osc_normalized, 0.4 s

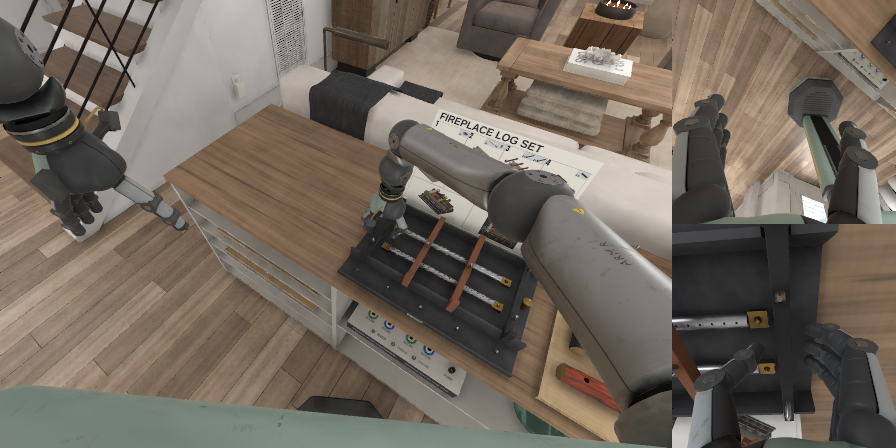R 639 -89 48, 1 -1 -100, 48 88 -1, 46, tips 0 -32 145, 23 31 147, 0 31 147, -23 31 147. L 376 344 382, 0 0 -100, 0 -100 0, 126, tips 0 76 145, 23 -74 147, 0 -74 147, -23 -74 147. Base. Camera 130 8 730, 60 5 -80, 8 -100 0

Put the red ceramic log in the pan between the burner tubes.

[-0.043, -0.072, 0.219, 0.005, 0.003, 0.108, 0.27, 0.000, 0.000, 0.000, 0.000, 0.000, 0.000, 0.000, 0.000, 0.000, 0.000, 0.000, 0.000, 0.000, 0.000, 0.000, 0.000, 0.000, 0.000, -1.00, 0.000, 0.000, 0.000, 0.000, 0.000, 0.000, 0.000, 0.000, 0.000, 0.000, 0.000, 0.000, 0.000, 0.000, 0.000]
